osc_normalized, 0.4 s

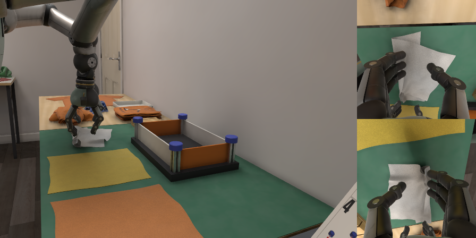R 346 125 57, -6 1 -100, -99 11 6, 43, tips 0 -31 145, 23 30 147, 0 30 146, -23 29 146. L 380 295 58, -5 0 -100, 99 -10 -5, 42, tips 0 31 145, 23 -30 146, 0 -29 146, -23 -29 146. Base. Camera 223 -854 330, 43 87 -23, 90 -44 4

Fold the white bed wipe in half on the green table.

[0.166, -0.061, -0.021, 0.000, -0.009, -0.196, 0.31, 0.000, 0.000, 0.000, 0.000, 0.000, 0.000, 0.000, 0.000, 0.000, 0.000, 0.000, 0.000, 0.321, -0.072, -0.021, 0.005, -0.001, -0.206, 0.32, 0.000, 0.000, 0.000, 0.000, 0.000, 0.000, 0.000, 0.000, 0.000, 0.000, 0.000, 0.000, 0.000, 0.000, 0.000]
